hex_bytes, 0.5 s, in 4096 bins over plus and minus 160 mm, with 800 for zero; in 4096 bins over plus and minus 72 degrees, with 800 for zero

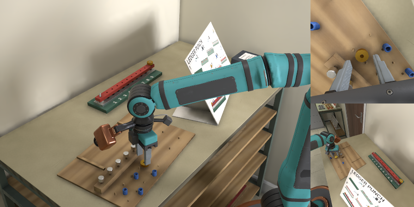R -40 826 926, 0 100 0, 51 0 -86, 44. Base. Camera 878, 0 55 83, 100 0 0

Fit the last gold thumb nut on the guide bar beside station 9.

8288088ED80080080098E800800800
